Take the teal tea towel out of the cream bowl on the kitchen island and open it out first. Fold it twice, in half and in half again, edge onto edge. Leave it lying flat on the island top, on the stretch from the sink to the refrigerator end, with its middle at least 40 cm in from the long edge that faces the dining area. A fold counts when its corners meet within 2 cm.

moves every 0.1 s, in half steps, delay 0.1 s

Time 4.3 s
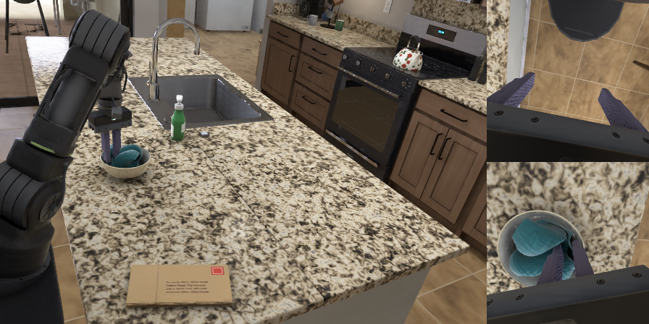C529 R421658514500600499426500433019e440551441 L345622460500600500411500454110e324539380

R499514496
R499508498
hold
hold
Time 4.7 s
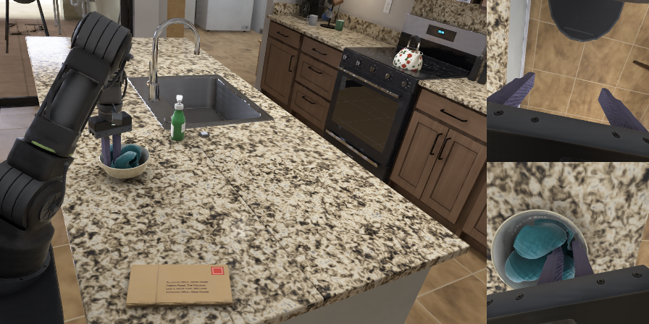C529 R421661514500600499426500432018e440552442 L345622460500600500411500454110e324539380

R499500496500500500491
R499498496500500500491
R499498496501500502491
hold
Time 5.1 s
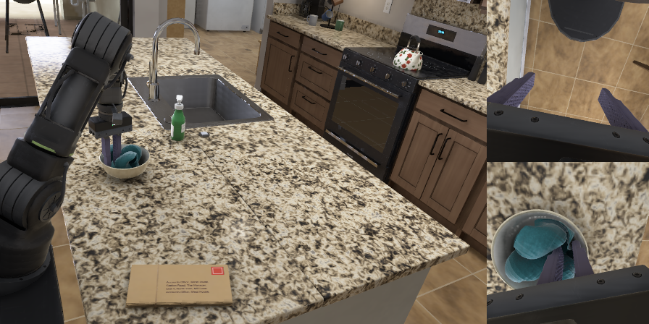C529 R421661514500600499426500432018e440552443 L345622461500600500411500454110e324539380

hold
R499498496499500498495
R499498498
hold
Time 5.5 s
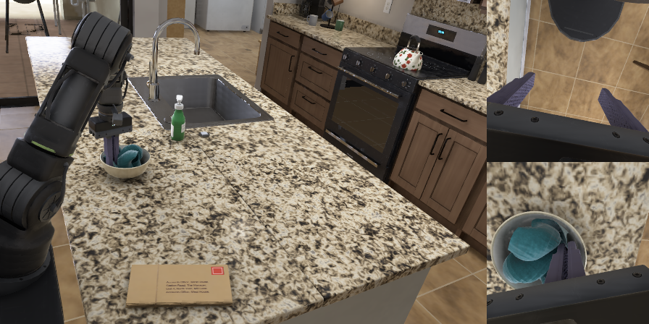C529 R421661513500600499426499432004e440552442 L345622460500600500411500454110e324539380

hold
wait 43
R504480501503504501500
R510460505503508501500
R518438509502512499500
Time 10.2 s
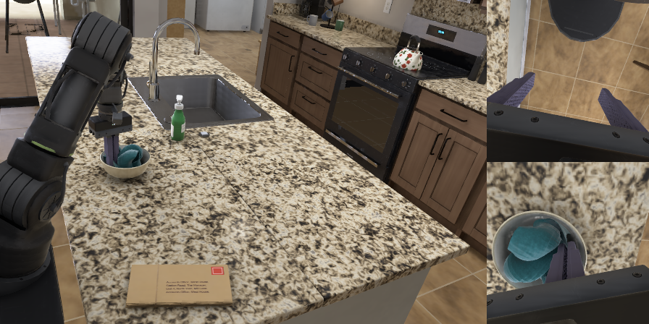C529 R421660514500600500426500433003e440551442 L345622461500600500411500454110e324539380

R521426514502514499500
R525418517502516499500
R525418517502518499500
R525424517506522500500
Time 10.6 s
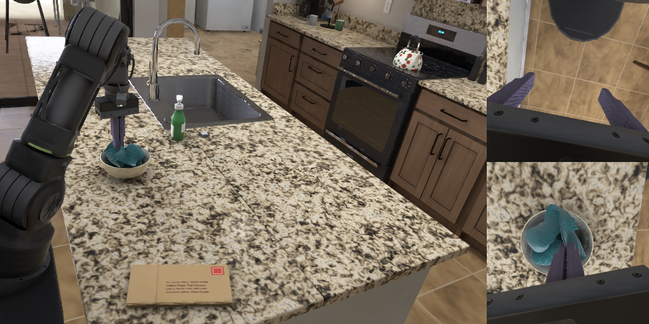C529 R426645517500600502419501441003e439548437 L345622460500600500411500454110e324539380

R524430515511528503500
R526432515515532501500
R526436515517532501500
R524438515518532503500
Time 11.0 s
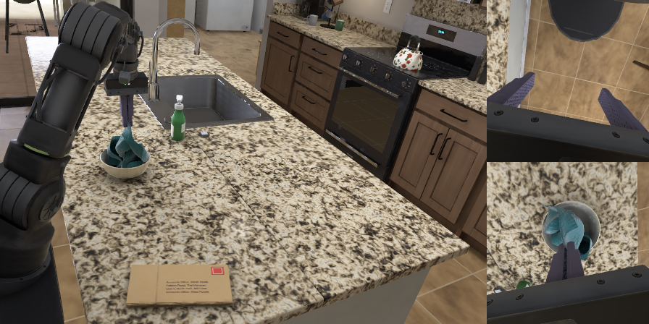C529 R432629521500600509409504459003e438545432 L345622460500600500411500454110e324539380

R527436516518532503500
R527436516517532501500
R527436516517532501500
R526438515516532503500
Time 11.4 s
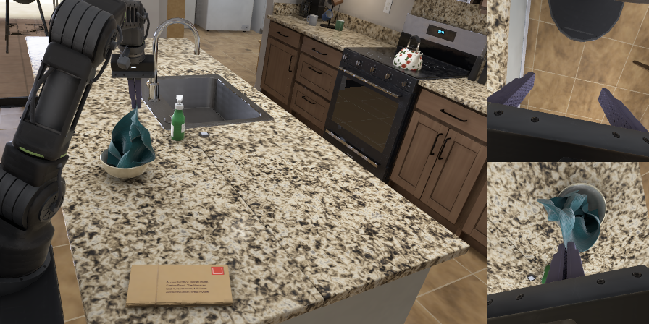C529 R438615525502597522402506483003e437543426 L345622461500600500411500454110e324539380

R528436514518532503500
R529438511518532503500
R530436509518532503500
R532438506516532505500
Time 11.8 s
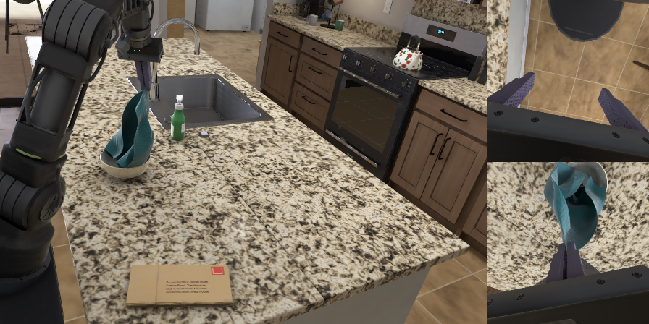C529 R444602529507594533400504509003e436542422 L345622461500600500411500454110e324539380

R534438506517532507500
R535438503518532509500
R535438499518532509500
R535438499517532507500
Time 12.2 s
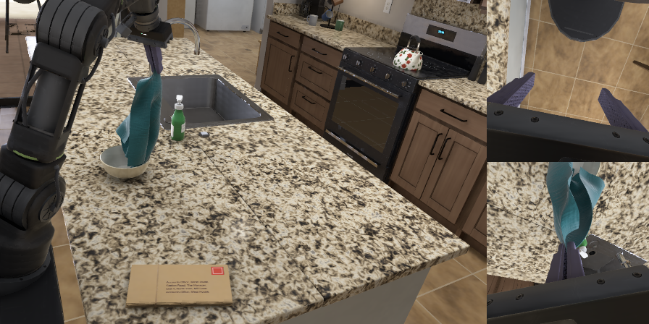C529 R452589531512590543406497533003e436541418 L345622461500600500411500454110e324539380

R535440499517532507500
R537444496517530507500
R540446489517530507500
R554448478515532508500e486494484
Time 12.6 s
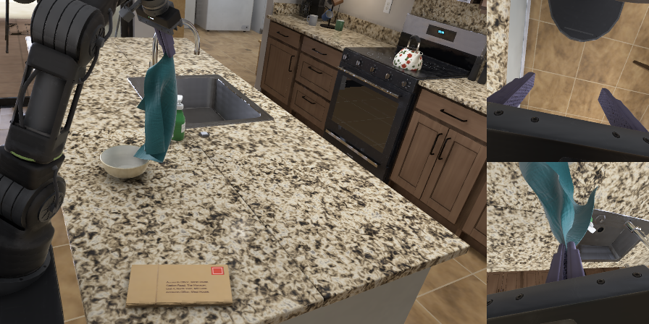C529 R460576531518585550417486553003e435540416 L345622461500600500411500454110e324539380

R565450468513534506500e486494484
R576456456512534504500e489496480
R579464446509532503500
R566472451508526504500
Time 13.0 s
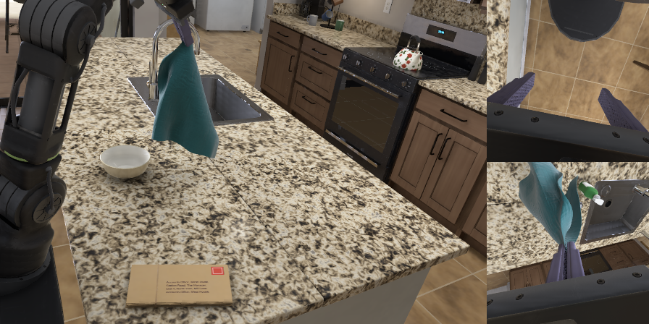C529 R474566525527580553433475570003e433539412 L345622461500600500411500454110e324539380

R546480466505520503500
R523490482
R506496492502504499500
hold
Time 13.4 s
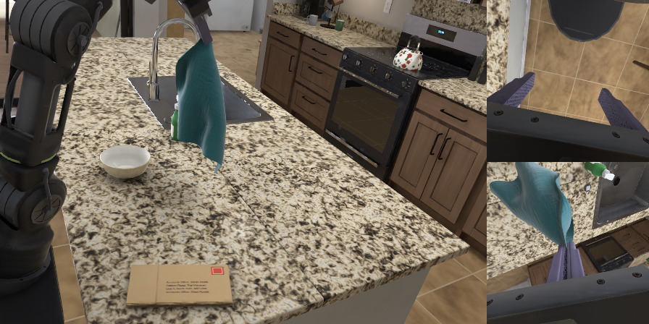C529 R485562518533579552445471578003e432539409 L345622460500600500411500454110e324539380

R499498496
hold
hold
hold
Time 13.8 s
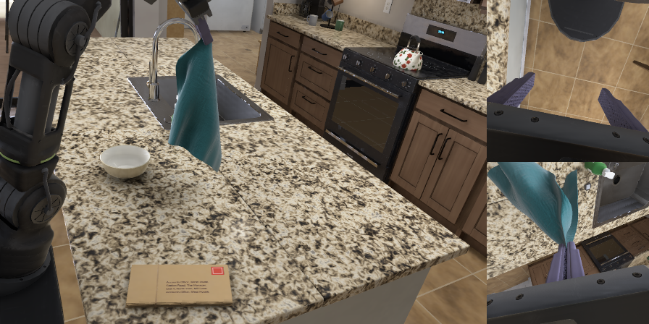C529 R485562517533578552445471579003e431538409 L345622460500600500411500454110e324539380

hold
hold
hold
hold
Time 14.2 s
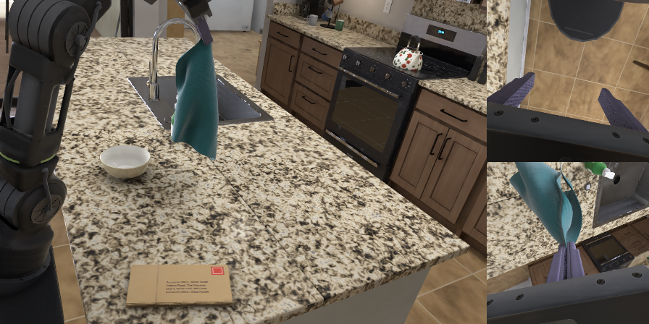C529 R485562517533578552445471578003e431538409 L345622460500600500411500454110e324539380

hold
hold
hold
hold
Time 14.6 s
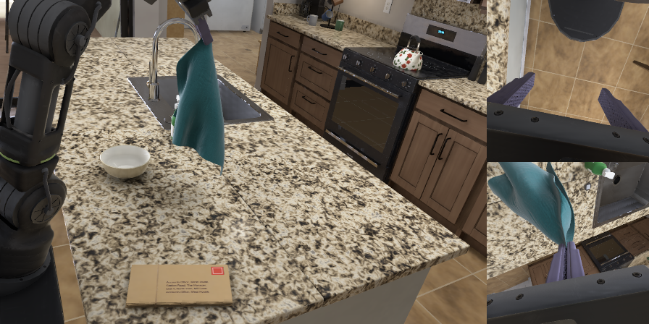C529 R485562517533578552445471578003e431538409 L345622460500600500411500454110e324539380

hold
hold
hold
hold
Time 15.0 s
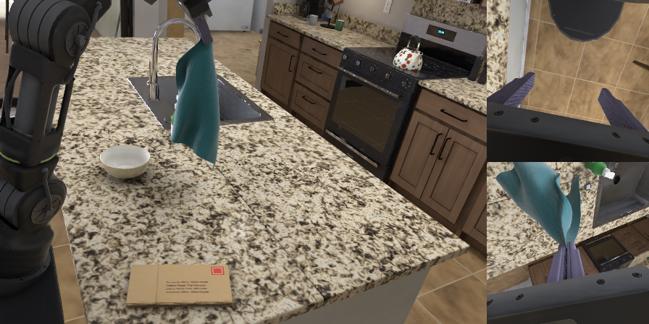C529 R485562517533578552445471578003e431538409 L345622460500600500411500454110e324539380

hold
hold
hold
hold
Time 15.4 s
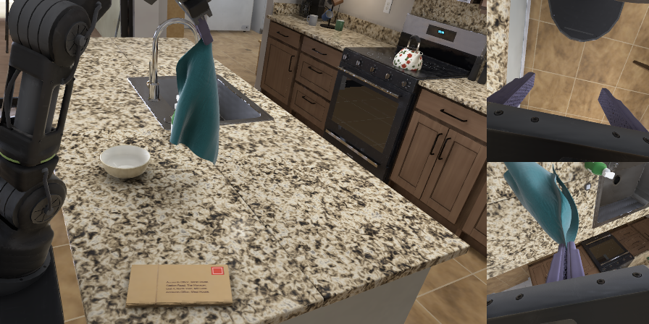C529 R485562517533578552445471578003e431538409 L345622460500600500411500454110e324539380

hold
hold
hold
hold
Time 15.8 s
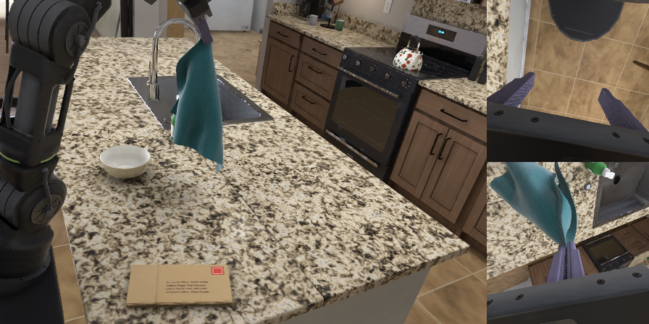C529 R485562517533578552445471578003e431538409 L345622460500600500411500454110e324539380

hold
hold
hold
hold
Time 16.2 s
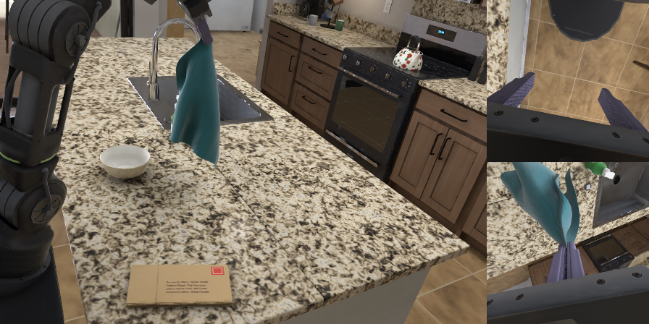C529 R485562517533578552445471578003e431538409 L345622460500600500411500454110e324539380

hold
hold
hold
hold
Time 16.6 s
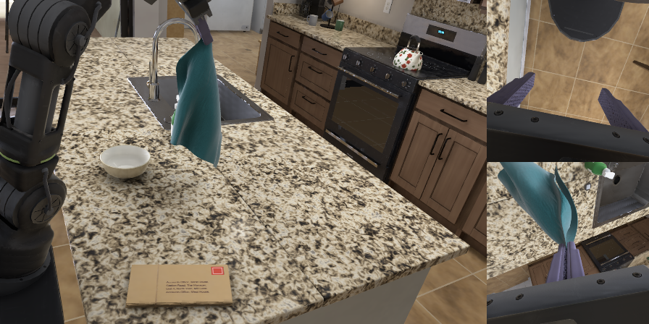C529 R485562517533578552445471578003e431538409 L345622460500600500411500454110e324539380

hold
hold
hold
hold
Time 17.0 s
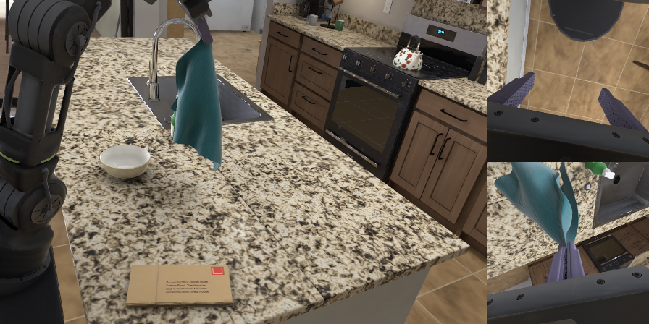C529 R485562517533578552445471578003e431538409 L345622460500600500411500454110e324539380

hold
hold
hold
hold
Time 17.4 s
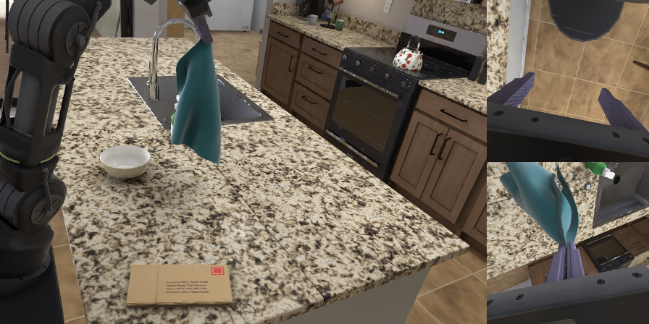C529 R485562517533578552445471578003e431538409 L345622460500600500411500454110e324539380

hold
hold
hold
hold
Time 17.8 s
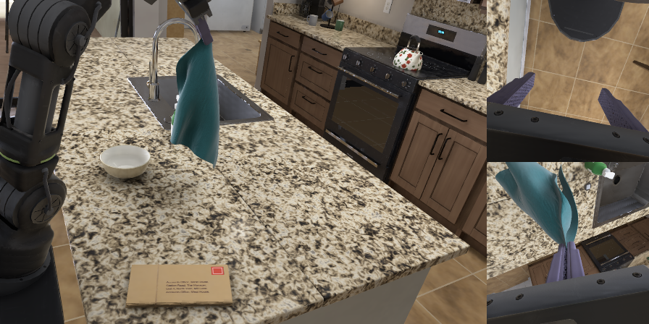C529 R485562517533578552445471578003e431538409 L345622460500600500411500454110e324539380

hold
hold
hold
hold
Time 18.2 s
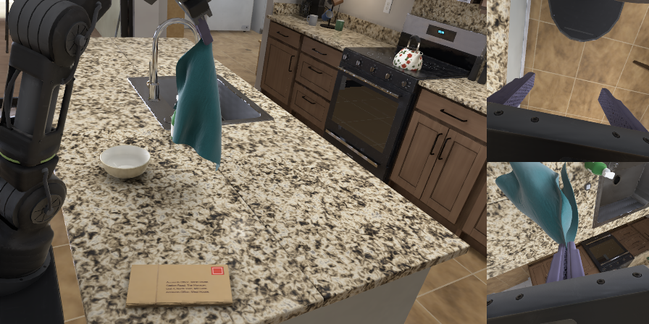C529 R485562517533578552445471578003e431538409 L345622460500600500411500454110e324539380

hold
hold
hold
hold
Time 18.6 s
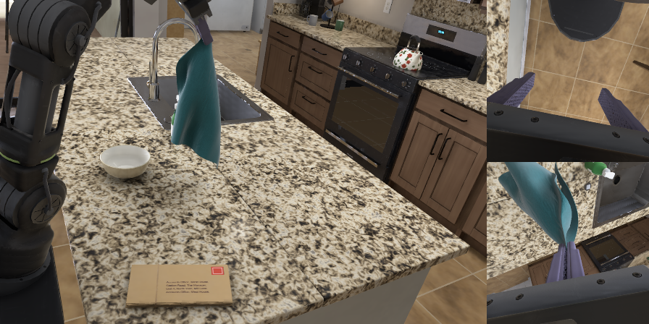C529 R485562517533578552445471578003e431538409 L345622460500600500411500454110e324539380

hold
hold
hold
hold
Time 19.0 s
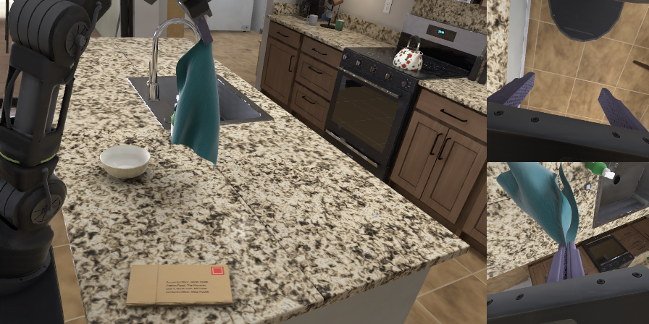C529 R485562517533578552445471578003e431538409 L345622460500600500411500454110e324539380

R501520496494500502500
R503548491489500506500
R508578485484500509500
R512594479480500511500
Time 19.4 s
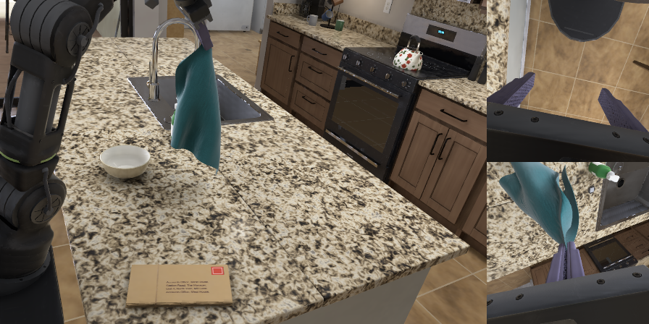C529 R486567517532581549446473580003e432539410 L345622460500600500411500454110e324539380

R523596469478500511500
R534590457480500511500
R542584448482500510500
R547578444484500509500
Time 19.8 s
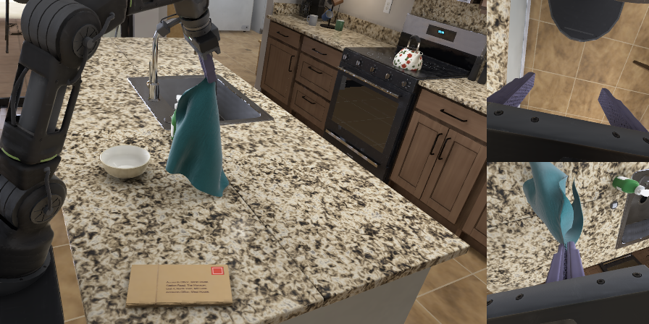C529 R491588511525590536448481583003e434540412 L345622461500600500411500454110e324539380

R551576443484502508500
R551576443482502508500
R549576444482500508500
R549576444484500508500
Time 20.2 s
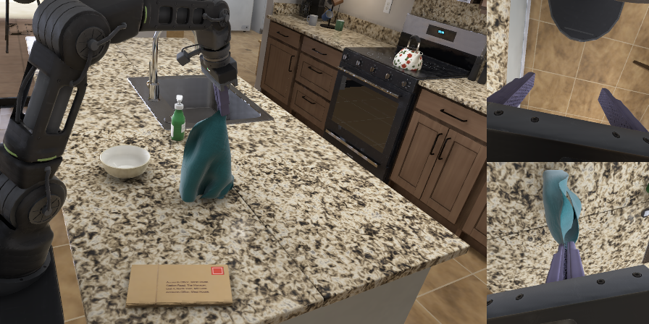C529 R502606499518595524449488585003e438541416 L345622460500600500411500454110e324539380

R549576444484502508500
R551576443484502509500
R551574443486500509500
R553572442487500506500
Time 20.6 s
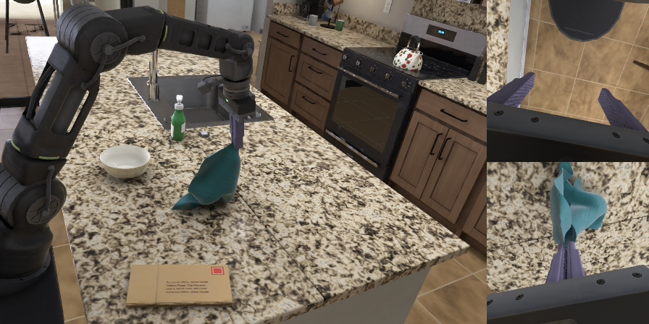C529 R513623487512599512450496587003e444545422 L345622460500600500411500454110e324539380

R554568440491500505500
R553566438495500504500
R553566438497500505500
R553566438496500506500
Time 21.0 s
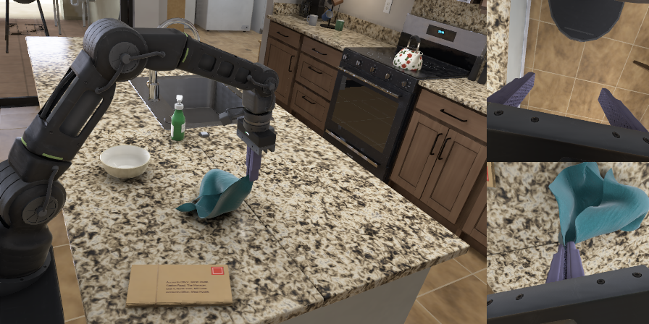C529 R525639474506600505450499587003e451550428 L345622460500600500411500454110e324539380

R555566437495500504500
R553564438495500504500e551544508
R553562438497500503500
R551560439497500503500
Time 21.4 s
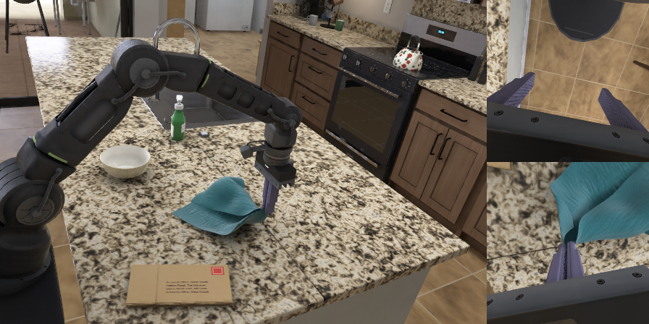C529 R537654461502600501450500587003e461559431 L345622460500600500411500454110e324540380

R546550442
R543540446
R532530458
R522520470
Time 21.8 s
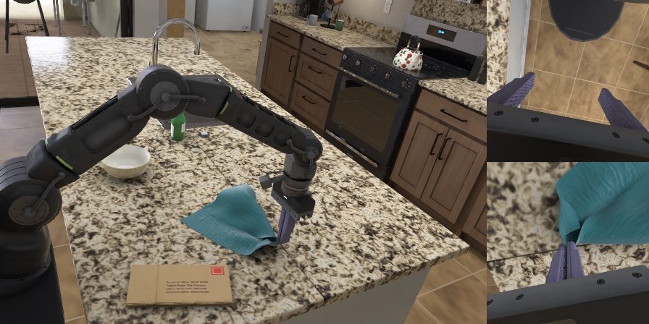C529 R548666448500600499450500587003e471568431 L345622460500600500411500454110e324540380

R511508484 L497500499
hold
R499500498500500500500
hold
